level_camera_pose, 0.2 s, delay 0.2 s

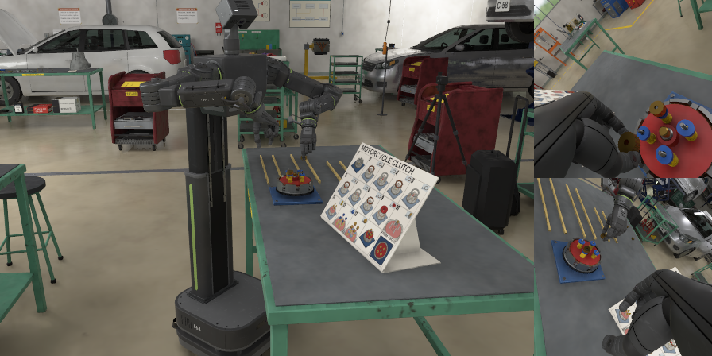R -8 365 1483, -1 100 0, 74 1 67, 21, tips 13 16 104, 13 62 105, 5 36 62, -9 33 56, -18 33 49. L 145 497 1790, 0 100 0, 14 0 99, 11, tips 13 -23 104, 13 -54 105, 6 -38 53, -9 -36 47, -18 -35 43. Base. Camera 1504, 0 31 95, 100 0 0
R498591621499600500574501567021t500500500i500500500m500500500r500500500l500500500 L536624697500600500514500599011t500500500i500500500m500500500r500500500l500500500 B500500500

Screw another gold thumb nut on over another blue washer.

R498592620499600500574500567021 L536624697500600500514500599000t502482494i503516494 B489518482
